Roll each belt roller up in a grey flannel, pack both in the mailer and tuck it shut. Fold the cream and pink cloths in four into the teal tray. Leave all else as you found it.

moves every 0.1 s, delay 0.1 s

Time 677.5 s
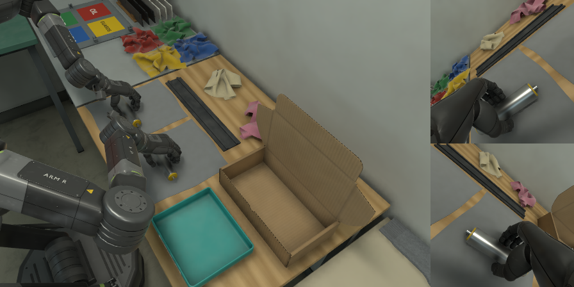C549 R458706411500600500584500554045t514517625i521577625m504577625r487577621l472580610e458638323 L421706467500600499416500445045t515483625i521423626m504422626r487422621l472420609e353621506

R499490499 L499489499
R499485500 L499485499
R499483500 L499484500
R500484499 L499485500
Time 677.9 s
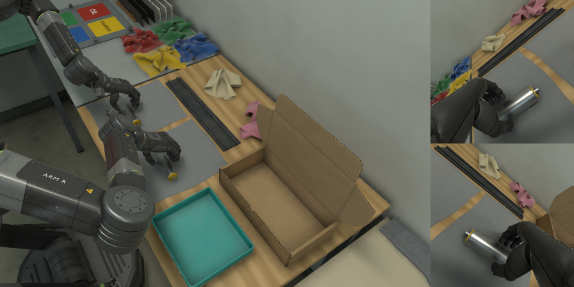C549 R458701411501600500584500554045t514517625i521577625m504577625r487578621l472580610e459636323 L421701467500600499416500445045t515483625i521423626m504422626r487422621l472420609e352619507

R499488498 L499487498
R497491492 L497490490
R494493484 L496493480e512499495
R491495474 L495495467e521504490
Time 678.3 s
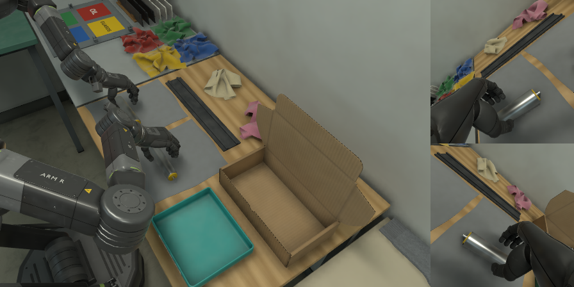C549 R457697409501600500584500554045t514517625i521577625m504577625r487578621l472580610e459634319 L421697465500600499416500445045t515483625i521423626m504422626r487422621l472420609e353617507

R489496466 L495496458501501499500e528509485
R489497465 L498497454e533510481
R491498468 L501498457
R496500473500500501500 L505500462
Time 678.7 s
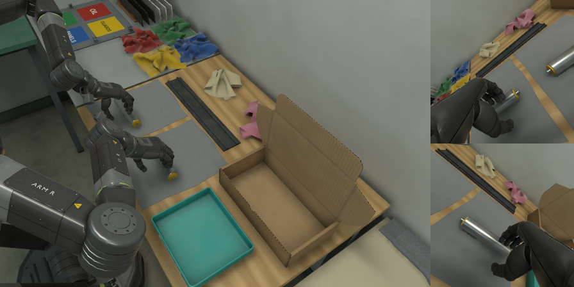C549 R453696396501600500584499554045t514517625i521577625m504577625r487578621l472580610e455631307 L420695448501600500416501446045t515483625i521423626m504422626r487422621l472420609e366621500

R499502477l500499500 L509502465m500501500r500501500l501500500
R501505479 L511505466e529511473
R502506480i500499500 L512506466l500501500e528511471
R502507482 L511508469l500501500e523512473
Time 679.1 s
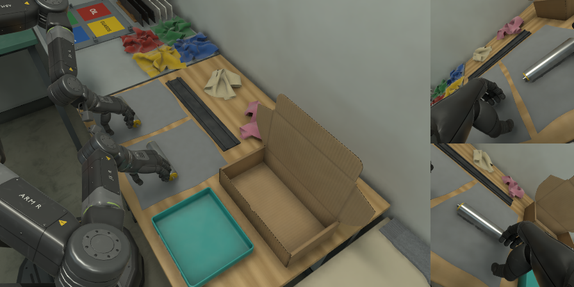C549 R454697386500600500584500554045t514517625i521577625m504577625r487578621l472579610e451628297 L424697432501600500416501446045t515483625i521423626m504423626r487423621l473420609e378626489

R501508484m500499500r500499500 L510508473t500499500i500501500e519511475
R500508488 L507508480
R500508493 L504508487
R499508497 L500509493
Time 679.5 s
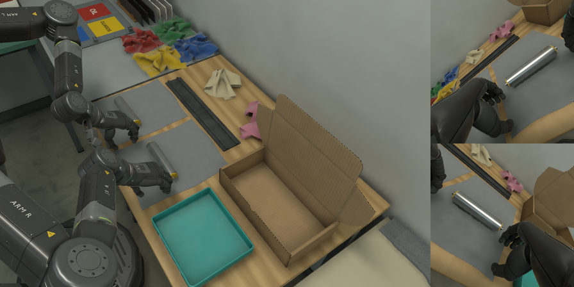C549 R454701380500600500584500554045t514517625i521576625m504576625r487577621l472579610e448627292 L428701422501600500416501446044t516483625i521424626m504423626r487423621l472421609e384631480

R499508499 L499508498
R499507500 L499507500
R499506500 L499506500
hold
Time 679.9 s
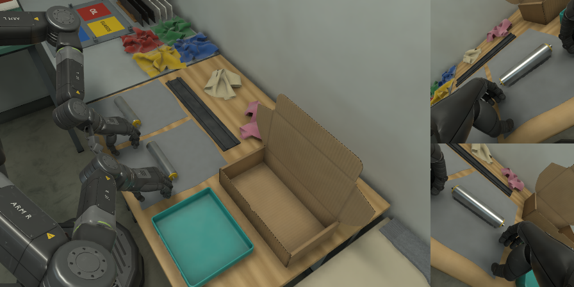C549 R454704379500600500584500554044t514517625i521576625m504576625r487577621l472579610e448629293 L428704421501600500416501446044t516483625i521424626m504423626r487423621l472421609e384633479

hold
R499499501
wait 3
L499499501
R499499501 L498499502
hold
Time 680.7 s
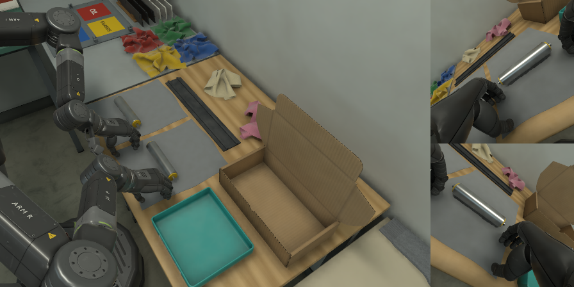C549 R454705379500600500584500554044t514517625i521576625m504576625r487577621l472579610e448629293 L428705421501600500416501446044t516483625i521424626m504423626r487423621l472421609e384633480

hold
R499498501
hold
hold
R499501501500500499500 L499502500
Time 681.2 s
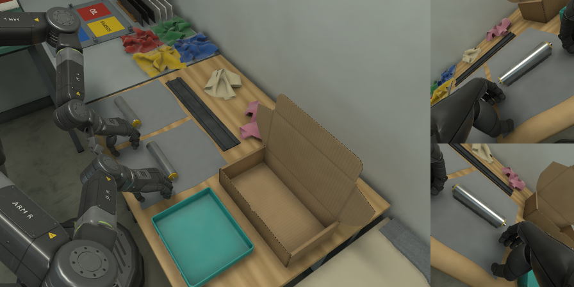C549 R454705379500600500584500554044t514517625i521576625m504576625r487577621l472579610e448629293 L428705421501600500416501446044t516483625i521424626m504423626r487423621l472421609e384633480

R499503500501499499500 L499504500
R498505500501499499500 L499505500501499500500
R499504500 L499504500
R498502500500500499500
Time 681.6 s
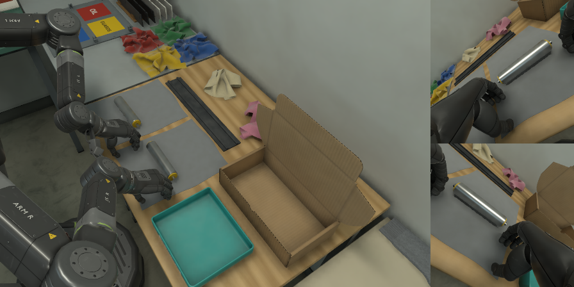C549 R454707380501600501583499555044t514517625i521576625m504576625r487577621l472579610e448630293 L428707421501600501416501445044t516483625i521424626m504423626r487423621l472421609e384634479

R499500500 L499500501500500499500
hold
hold
Rt501500500
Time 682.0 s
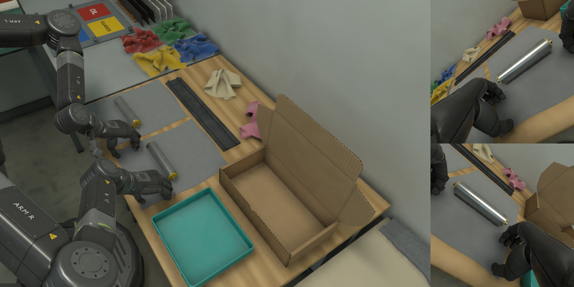C549 R454707379502600501583498555044t515517625i521576625m504576625r487577621l472579610e448630293 L428707421501600501416502445044t515483625i521424626m504423626r487423621l472421609e384635479

L499500500t499500500
R499501501t501501500 L499501500
R499502501 L499502500
R499503500 L499503501
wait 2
R500502501
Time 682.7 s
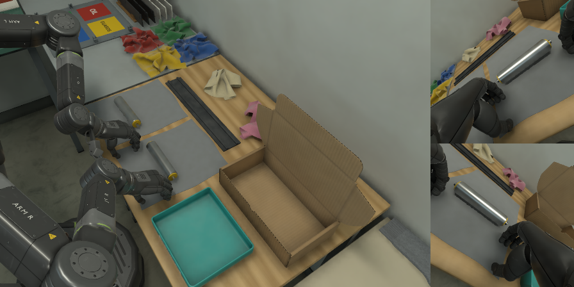C549 R454707379501600501583498555044t515517624i521576625m504576625r487577621l472579610e448630293 L428707421501600501416502445044t515482624i521424626m504423626r487423621l472421609e384635479

Lt500501500
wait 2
Rt501503500i500498500m500499500r500495500l500496500 Lt500498500i500502500m500501500r500505500l500505500
R500502501t501508499i500496499m500498499r500494500l500493500 L500502502t501493499i500504499m500502499r500507500l500507500
R501502501t501516497i500492499m500496499 L501502502t501485498i500508499m500504499
R502502502t502524495i500488498m500493499r500497500 L502502502t502477495i500511498m500507499
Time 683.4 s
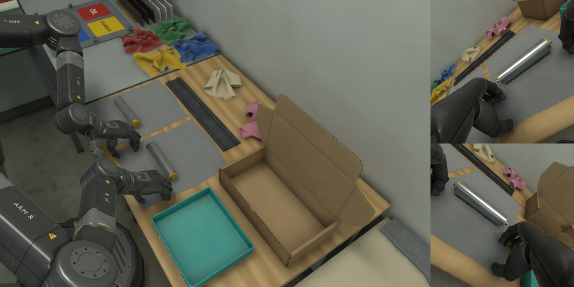C549 R454707380501600501583498555039t515521624i521573625m504575625r487572621l472574610e448630293 L428708421501600501416502445039t515479624i521427625m504425625r487428621l472426609e384635479

R502501502t502525492i500486497m500492498r500497500l500497500 L502502502t502474492i500514497m500509498r500502500l500502500
R501501502t502517495m500492499r500495500l500495500 L501502502t502482494i500511497m500508498r500504500l500504500
Rt501507499i500493499m500494500r500494500l500494500 L500502502t500492498i500507499m500506499r500506500l500506500
R500501501t499498502i500498500r500495500l500494500 L500501502t499502503i500502501m500504501r500506500l500506500
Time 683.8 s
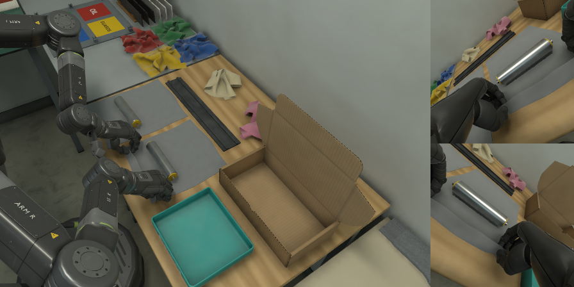C549 R455708380502600501583498555003t517545618i521560622m504566623r488567621l472569610e448631294 L429708422502600501416502445002t517454618i521440622m504434623r487432621l472430609e384635479

R501501501t499497502i500498500m500497500r500495500l500495500 L500501502t499504503i500501501r500505500l500505500
R501502501t499496502i500499500m500497500r500496500l501496500 L501502502t499504502r500505500l500504500
R501502501t499497502i500500501 Lm500502501r500504500l500504500
R501502501m500499501r500498500l500498500 L501502502t499504502i500499501r500503500
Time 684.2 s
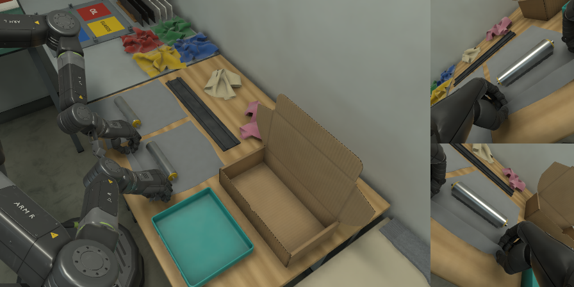C549 R456708381502600501583498555005t517541621i521559623m504563623r488561621l472563610e448631294 L430708422502600501416502445003t516458621i521442623m504437623r487439621l472437609e384635479

R501502501t500504499i500498500m500497501r500498500 Lt500500501i500500501m500501501
R502502501t500505498i500497499m500497500r500498500l500498500 L501502502t500497499i500501500m500501500r500501500l500501500
R502502501t501511496i500494498m500496499r500498500l500498500 L501503502t501491497i500505499m500503500r500502500l500502500
R502502501r500498500 L501503503
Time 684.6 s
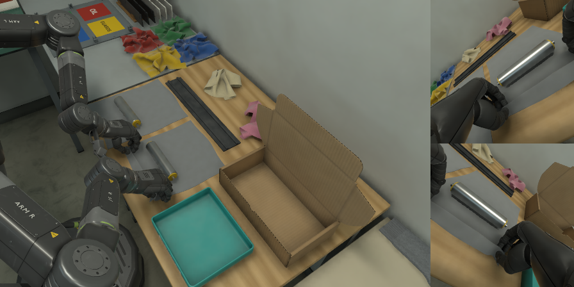C549 R457708381502600501583498555003t517541621i521558623m504561624r488559621l472561610e449631294 L431708422502600501416502445003t516459621i520443623m504439623r487441621l472439609e384635479

R502502501t501518492i499490497m500495499 L501502502t502484493i500508497m500505499
R502502501t501519492m500495499l500499500 L501502502t502483493i500509497m500505499r500502500l500502500
R502502501t501520490i499489496m500494498r500499500l500498500 L501502503t502480491i499511496m500506499
Ri500487496m500495499r500498500 L501502503t502479490i499512495m500505498
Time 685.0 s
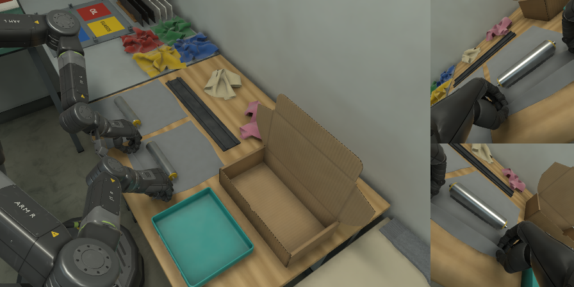C549 R457708382502600501583497555000t516544621i520558624m504557623r488557621l472560610e449631295 L431708423502600501416502445000t517457621i521444624m504442623r487443621l472441609e383635479

R502503501t502520490i500486495l500498500 L502503503t502479489i499514495m500506498r500502500l501502500
R502502501m501496499r500498500l500498500 Lt502478489
Rt502521490i498485495m501495499r500498500l500498500 L501502503
Li500515495m501506498r500502500l500501500
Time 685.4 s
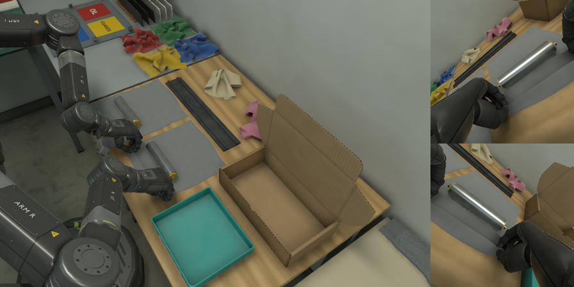C549 R458708382502600502583497555000t516544621i522557624m504555623r488555621l472557610e449631295 L432708423502600501416502445000t516457621i520444624m504444624r487445621l473443609e383635479

Rm500495498r500498500l500498500 Lt502477489l500502500
R501503500t503523489i500484494m500494498r500498500 Li499515494m501507497
Rl500498500 Lt502476488r500501500l500502500
Ri500483494 Li498516493m500507497r500501500
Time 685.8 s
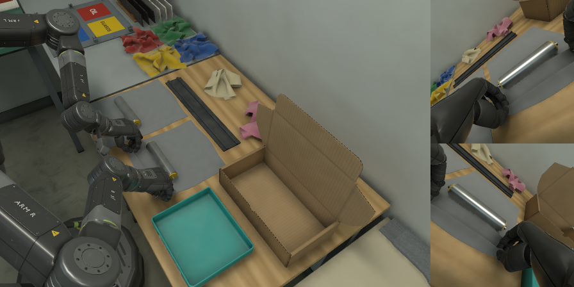C549 R458708382502600502583497555000t516544622i521557625m504554624r488553621l472555610e449631295 L432708423502600501416502445000t517457622i522444625m505444624r487447621l473445609e383634479

Ri498483493m501494497r500499500l500498500
Rt502524488i498482493
Rr500498500 Lt502476488r500501500
Rr500499500 Li497515494
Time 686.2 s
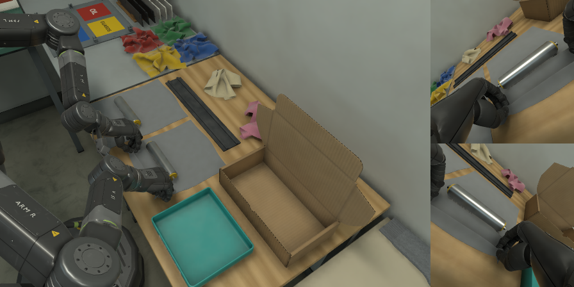C549 R458708382502600502583497555000t517544622i522557625m505554624r488552621l472553610e449631295 L432708423502600501416502445000t517457622i523445625m504444624r487448621l473446609e383634479

Rm500493497r500499500
hold
R499503500 Li497516493m500508497
R499501500r500499500l500499500 L500500502l500501500
R501498501 L501498503
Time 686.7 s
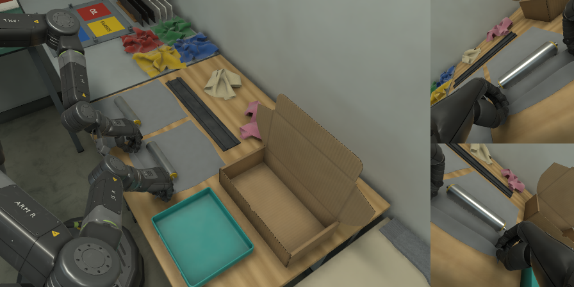C549 R458708382502600502583497555000t517545622i524556625m504553624r488551621l472553610e449631295 L432708423502600501416502445000t515457622i521445625m504444624r487449621l472446609e383634479

R502495501t502524487 L502494503t504475488
R504491502 L502491503r500501500
R504490502 L502489503i500517493
R504489503 L502489504t504475487m501507497l500501500
